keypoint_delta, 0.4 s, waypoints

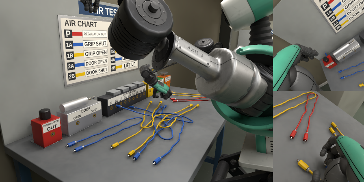R 150 360 1136, 1 93 37, 100 1 -5, 20, tips 16 23 106, 17 72 107, 6 44 74, -10 40 66, -21 39 60. L -87 -83 645, 0 100 0, 83 0 -56, 96, tips 15 12 123, 21 -106 124, 4 -106 125, -13 -107 122, -28 -104 102. Base. Camera 404, 0 27 96, 100 0 0

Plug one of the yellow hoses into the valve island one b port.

R500525520503499503494499504t500500500i500500500m500500500r500501499l501500499 L500500500 B500500500
